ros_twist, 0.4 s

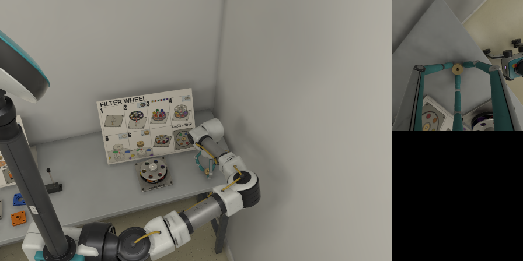R 589 -407 15, 0 0 -100, -65 76 0, 31, tips 0 -21 200, 20 11 199, -20 12 199. Base. Camera -454 -385 1531, 64 3 -76, 8 -100 4

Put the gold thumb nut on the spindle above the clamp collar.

twist: {linear: {x: 0.000, y: 0.000, z: 0.000}, angular: {x: 0.00, y: 0.00, z: 0.00}}
gripper: {position: 0.011}
thumb: {thumb_x: 0.000, thumb_y: 0.017, thumb_z: -0.004}
index: {index_x: -0.017, index_y: -0.011, index_z: -0.006}
middle: {middle_x: 0.017, middle_y: -0.011, middle_z: -0.006}
cmd_vel: {linear: {x: 0.000, y: 0.000}, angular: {z: 0.000}}
